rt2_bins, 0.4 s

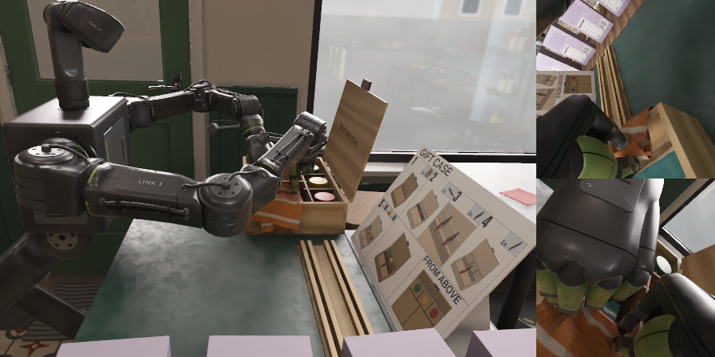R 531 67 919, 3 5 -100, 4 100 6, 0, tips 14 37 125, 17 51 125, 6 45 63, -10 43 56, -22 42 51. L 453 71 918, 28 -3 -96, -10 99 -6, 0, tips 14 -39 125, 16 -53 126, 7 -45 63, -11 -43 56, -22 -41 51. Base. Camera 368 -901 1347, 9 92 -38, 100 -8 4

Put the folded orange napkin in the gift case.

0 128 146 116 128 128 128 255 128 128 128 128 128 128 128 128 128 128 128 128 128 128 128 128 147 117 128 128 128 255 128 128 128 128 128 128 128 128 128 128 128 128 128 128 128 128 128 128
